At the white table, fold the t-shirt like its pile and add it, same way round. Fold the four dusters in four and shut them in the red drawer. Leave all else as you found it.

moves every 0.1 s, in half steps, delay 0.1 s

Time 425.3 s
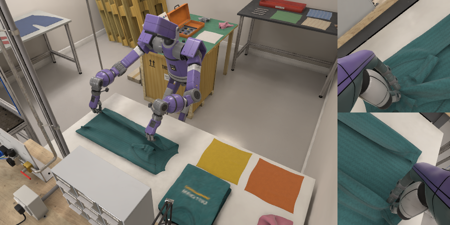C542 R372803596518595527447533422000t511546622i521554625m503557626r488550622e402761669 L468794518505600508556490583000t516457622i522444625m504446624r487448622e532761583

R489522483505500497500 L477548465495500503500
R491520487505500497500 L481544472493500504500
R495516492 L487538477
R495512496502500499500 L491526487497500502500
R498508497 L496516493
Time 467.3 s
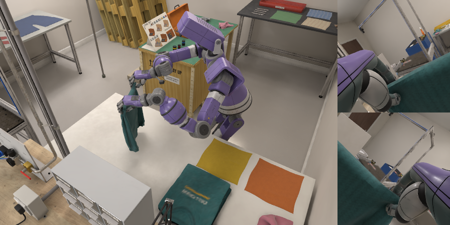C542 R446720558451587509413451495004t517540622i521560626m504558625r487555623e491717626 L438720506450586509586550495008t514462623i521440625m504438625r488444622e538737487

R498508500e531532485 L496508500500500496500e512480503
R498512500e515526491 L498512500
hold
R500490500500500502500
hold
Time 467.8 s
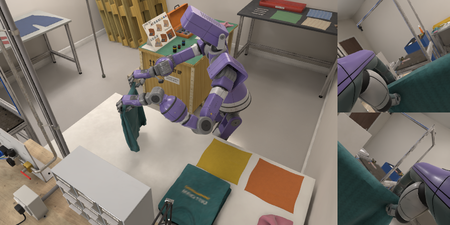C542 R445721558452587509412453495004t517540622i521560626m504558625r487555623e496722624 L437721506453588509588548495008t514462623i521440625m504438625r488444622e540735487

hold
R497498510 L497496508500498502500
R492498521500498502500e490492527 L494496520
R483496535500496502500e486486547 L491496535500496502500
R476496544500494502500e487492555 L488496545500494504500
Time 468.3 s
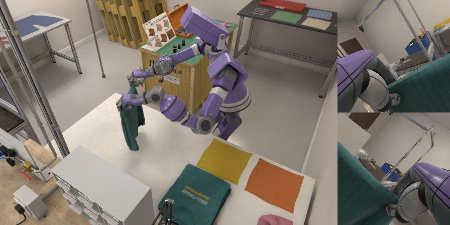C542 R444721561451587509413452494004t517540622i521560626m504558625r487555623e494721629 L437720509452587508587549496008t514462623i521440625m504438625r488444622e538736489

R473494552500492504500e493500560 L485496551500494504500
R473496554500492504500e497506562 L485500553500494504500
R471494556500494504500 L485494555499492506500
R471498558500494504500 L485496557500492504500
R471496558500492504500e507516557 L485496555500492504500
